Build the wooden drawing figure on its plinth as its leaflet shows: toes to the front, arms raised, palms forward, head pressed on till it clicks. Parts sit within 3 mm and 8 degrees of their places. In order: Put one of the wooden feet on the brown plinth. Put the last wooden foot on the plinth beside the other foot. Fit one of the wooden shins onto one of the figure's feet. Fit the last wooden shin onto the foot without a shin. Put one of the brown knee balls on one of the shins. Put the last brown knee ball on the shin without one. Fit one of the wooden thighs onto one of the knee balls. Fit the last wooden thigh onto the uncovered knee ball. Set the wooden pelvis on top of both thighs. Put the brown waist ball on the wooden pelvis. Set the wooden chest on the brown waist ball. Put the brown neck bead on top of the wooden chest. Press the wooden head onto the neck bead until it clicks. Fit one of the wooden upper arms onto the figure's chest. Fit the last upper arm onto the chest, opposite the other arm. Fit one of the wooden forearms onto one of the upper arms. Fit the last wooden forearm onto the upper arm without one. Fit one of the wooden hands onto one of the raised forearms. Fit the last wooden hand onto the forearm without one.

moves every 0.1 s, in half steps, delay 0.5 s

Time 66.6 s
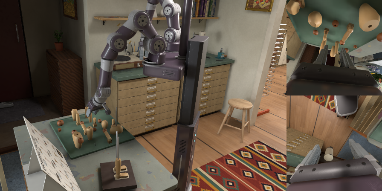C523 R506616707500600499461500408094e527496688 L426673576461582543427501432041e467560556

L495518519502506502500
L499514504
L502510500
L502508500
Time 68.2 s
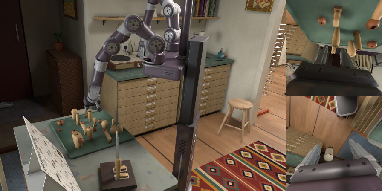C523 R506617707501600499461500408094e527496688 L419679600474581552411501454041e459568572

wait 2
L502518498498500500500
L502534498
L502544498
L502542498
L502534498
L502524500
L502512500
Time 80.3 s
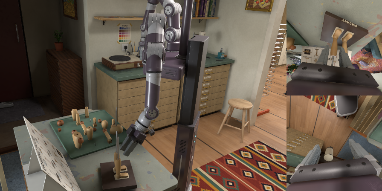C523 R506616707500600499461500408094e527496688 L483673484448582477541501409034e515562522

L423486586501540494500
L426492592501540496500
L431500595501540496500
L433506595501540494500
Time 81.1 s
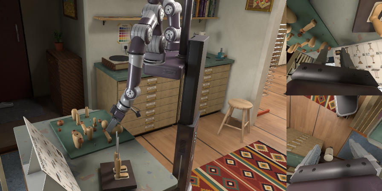C523 R506616707501600499461500408094e526496688 L460661516451587503493500400040e497545532

Re502500498 L456546599497540496500e439534547
Re500498498 L460550598497538494500e448542553
Re498498500 L463554595497538494500e451546557
L467556593497536496500
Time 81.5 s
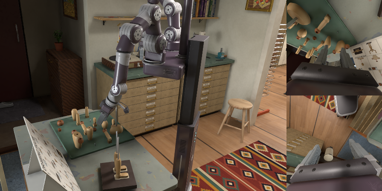C523 R506616707500600499461500408094e526496688 L448663533457589515469501405040e484546541

L473554578498530498500
L480550560498522498500
L490540536500514500500
L496526515
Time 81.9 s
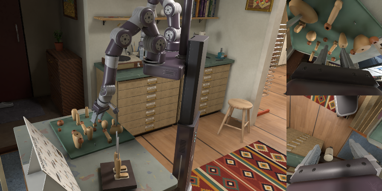C523 R506616707500600499461500408094e527496688 L437673555468592524441500419040e472554551

L501516504
L500510500
L502508502
L500506500
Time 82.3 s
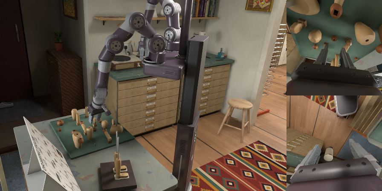C523 R506617707501600499461500408094e526496689 L431684572477593528425501434040e463564560

hold
hold
hold
hold
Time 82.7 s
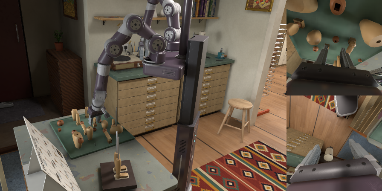C523 R506616707500600499461500408094e526496689 L430688574477593529423501436040e462568561

hold
hold
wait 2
L504502499
hold
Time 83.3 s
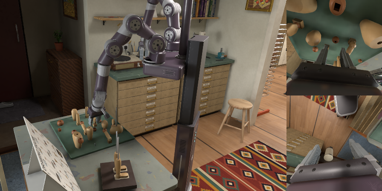C523 R506617707501600499461500408094e526496689 L430689574477593529423501436040e462569561

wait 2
L500518500
L500534500
L502544500
L502542500498502500500
L502534500
L502524500
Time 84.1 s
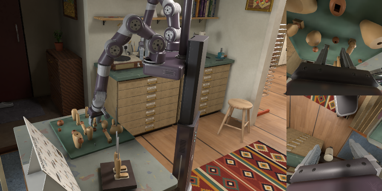C523 R506617707501600499461500408094e526496689 L430689573477593529423501436040e462569561

hold
L502504500
hold
L502502500500500500479
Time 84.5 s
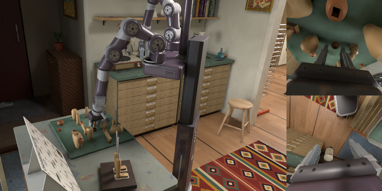C523 R506617707500600499461500408094e526496689 L430696573477593529423501436040e462577561

hold
hold
hold
L502500502
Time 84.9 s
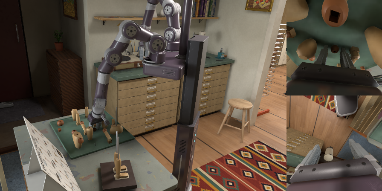C523 R506617707501600499461500408094e526496689 L430700573477593529422501437040e462580562

L502492502
L502484500
L502472500
L502466500
L500464502
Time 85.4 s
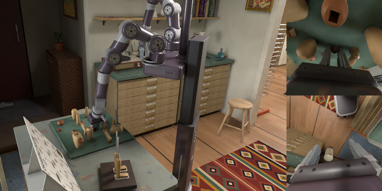C523 R506617707501600499461500408094e526496689 L430700573477593529422501437024e462580562

L502468502
L502480500
L502492500
L502498500
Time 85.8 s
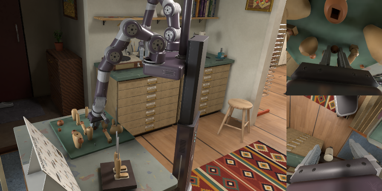C523 R506617707501600499461500408094e526496689 L430696573477593528423500437024e462576562

hold
hold
hold
L502476498500498500500
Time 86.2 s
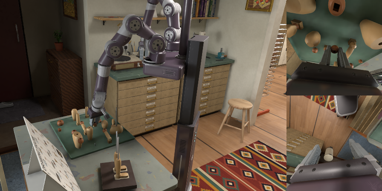C523 R506617707501600499461500408094e526496689 L430690573477593528422500437024e463570562

L500452488500496500500
L499440456500488500500
L497444421502478500500
L495450397502470500500
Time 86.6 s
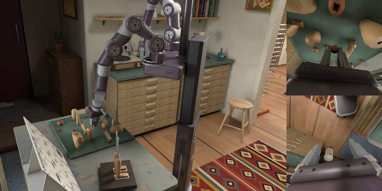C523 R506617707501600499461500408094e526496689 L430689573478593529422501437024e463569562

L495454389500468498500
L501456388498470498500
L506454390498470500500
L514456390500470500500
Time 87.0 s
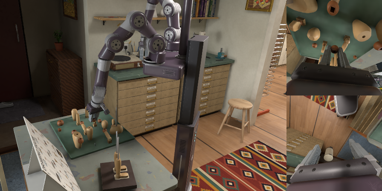C523 R506617707501600499461499408094e526496689 L430679568475593527427500432024e464562560

L520456391500468498500
L528456392500470498500
L533456393500470500500
L541458396500470500500
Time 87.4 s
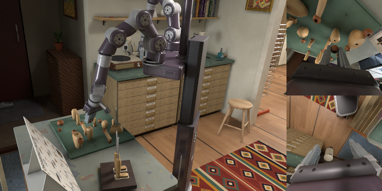C523 R506616707501600499461500408094e526496689 L429671548471593523441501419024e467552547

L548458399500470498500
L552458402500472498500
L557458405498472498500
L564460408498472498500
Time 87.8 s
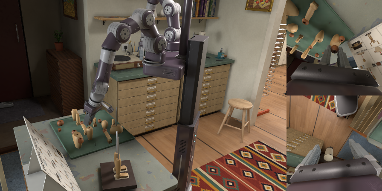C523 R506617707501600499461499408094e526496689 L433660523466593515462501408024e472544535

L568460411500472498500
L573460415500472500500
Re500498498 L578460420500472500500e552468471
L580460422500472498500
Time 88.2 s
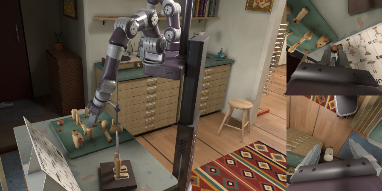C523 R506616707501600499461500408094e526496689 L442651502464593509481502402024e481538526

L581462425500474498500
L574474435500478498500
L562484447500480500500
L539500469
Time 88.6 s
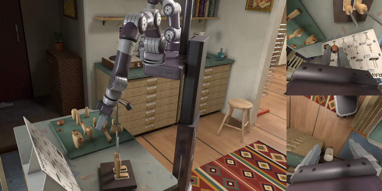C523 R506616707501600499461500408094e526496689 L454644486463593502499502400024e491532519

L518512487500494498500
L506514497
L502510500
L502506502
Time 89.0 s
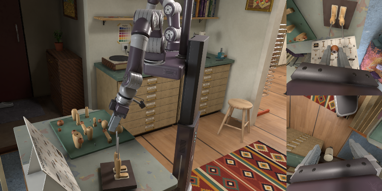C523 R506616707500600499461500408094e526496689 L471636469464593495518502402024e501528514

L502504502
hold
hold
hold
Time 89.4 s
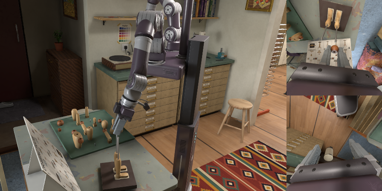C523 R506616707500600499461500408094e526496689 L475637466465593494522502403024e504529512

hold
hold
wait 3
L501500504
hold
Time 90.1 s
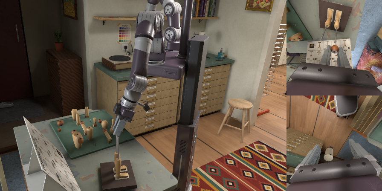C523 R506616707500600499461500408094e526496689 L475638466465593494523502403024e504530512

hold
L500502502
hold
L500506502
L502508502
L503510504498498502500
L502510502
L502510502
L502510502
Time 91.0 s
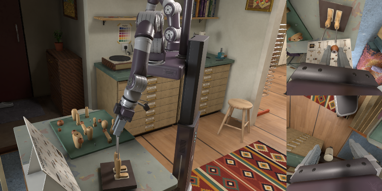C523 R506616707500600499461500408094e526496689 L475638466465593494522502403024e504530512

L502512502
L502512502
L500512502
L501510504
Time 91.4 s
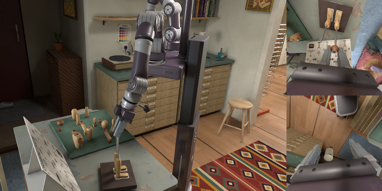C523 R506616707500600499461500408094e526496689 L475640466464593493523502403024e504531512

L501506504
hold
hold
L500522502501500504500
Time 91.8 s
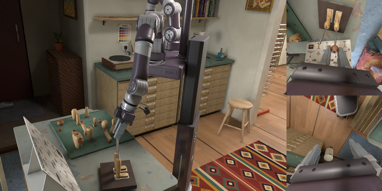C523 R506616707500600499461500408094e526496689 L475642466464593493523502403024e504533511

L500544502499500508500
L500546502497500517500
L500534502493500521500
L502528502492500524500
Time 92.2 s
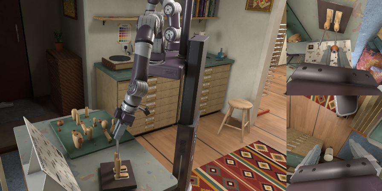C523 R506616707500600499461500408094e526496689 L475643466464593493523501403024e504534511

L502526502492498524500
L500536502493498521500
L500548502495500517500
L502560502498500511500
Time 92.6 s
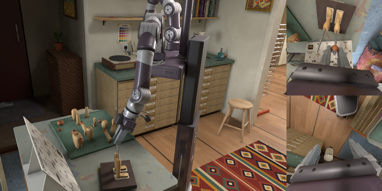C523 R506616707500600499461500408094e526496689 L475650466457590492523503403024e506540509

L500564500
L500554500
L500538502
L502520502
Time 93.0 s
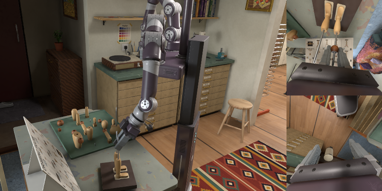C523 R506616707500600499461500408094e526496689 L475657466443581488523502403024e511550510

hold
hold
L500502502
hold
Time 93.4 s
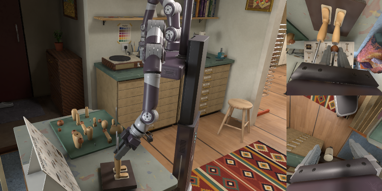C523 R506616707500600499461500408094e526496689 L475668466441580488523502403024e512562508

hold
L500500502500500500510
L500500502500500500509
hold
L500502502
hold
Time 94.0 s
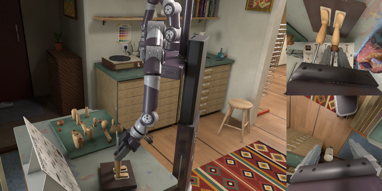C523 R506616707500600499461500408094e526496689 L475670466441580487523502403024e512565508

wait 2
L515480506
L532460509
L541446515
L541446526
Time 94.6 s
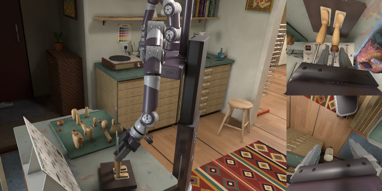C523 R506616707500600499461500408094e526496689 L475670466441580487523502403033e512565508

L527452552
Re504498497 L511464579500502500507e507438531
L495478602
L485486614
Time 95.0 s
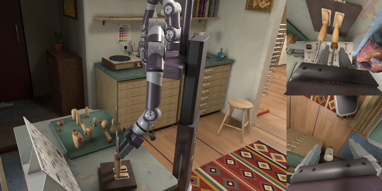C523 R506616707501600499461500408094e526496689 L479665467441580487524502403033e514561509

L473488618504506499500
L465486616506514499500e477468557
L452480601508526499500
L443476585511534496500
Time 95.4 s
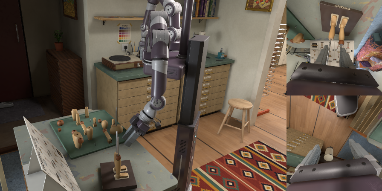C523 R506616707500600499461500408094e526496689 L484655479441579486524501403040e518548514

L441474573513538494500
L441476571513540492500
L443480573510540490500
L446482574508538488500
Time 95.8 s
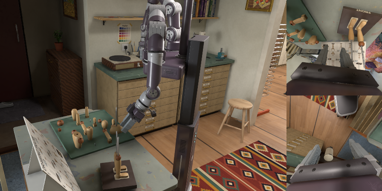C523 R506617707500600499461500408094e526496689 L478652502441580492518503402040e515541525

L448486576508538485500
L452492575505536479500
L456500574500534476500
L458506574498532476500
